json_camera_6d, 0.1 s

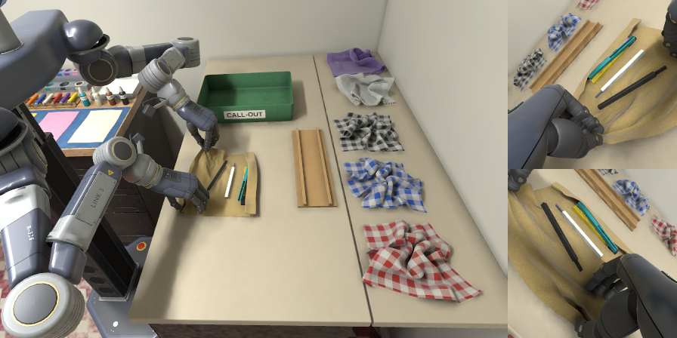R -170 90 824, 7 72 70, 98 -17 8, 41, tips 15 17 125, 21 74 126, 4 73 125, -13 73 122, -28 75 109. L -143 -68 932, 7 71 70, -95 -17 26, 0, tips 14 -40 125, 21 -51 126, 2 -50 125, -13 -47 122, -28 -49 109. Base. Camera 641, -7 -72 -70
{"right": {"position": [-0.170, 0.090, 0.824], "rotation": [-0.173, -0.679, 0.714, 0.983, -0.168, 0.078], "gripper": 0.041, "thumb": [0.015, 0.017, 0.125], "index": [0.021, 0.074, 0.126], "middle": [0.004, 0.073, 0.125], "ring": [-0.013, 0.073, 0.122], "little": [-0.028, 0.075, 0.109]}, "left": {"position": [-0.143, -0.068, 0.932], "rotation": [-0.299, 0.682, -0.667, -0.952, -0.166, 0.258], "gripper": 0.000, "thumb": [0.014, -0.040, 0.125], "index": [0.021, -0.051, 0.126], "middle": [0.002, -0.050, 0.125], "ring": [-0.013, -0.047, 0.122], "little": [-0.028, -0.049, 0.109]}, "base": [0.000, 0.000, 0.000]}

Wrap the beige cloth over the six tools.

{"right": {"position": [-0.171, 0.093, 0.826], "rotation": [-0.172, -0.678, 0.715, 0.983, -0.161, 0.084], "gripper": 0.032, "thumb": [0.015, 0.022, 0.125], "index": [0.021, 0.067, 0.126], "middle": [0.004, 0.068, 0.125], "ring": [-0.013, 0.068, 0.122], "little": [-0.028, 0.070, 0.109]}, "left": {"position": [-0.142, -0.068, 0.932], "rotation": [-0.299, 0.682, -0.667, -0.952, -0.166, 0.257], "gripper": 0.000, "thumb": [0.021, -0.081, 0.102], "index": [0.018, -0.027, 0.114], "middle": [0.005, -0.040, 0.120], "ring": [-0.013, -0.048, 0.122], "little": [-0.028, -0.049, 0.109]}, "base": [0.000, 0.000, 0.000]}
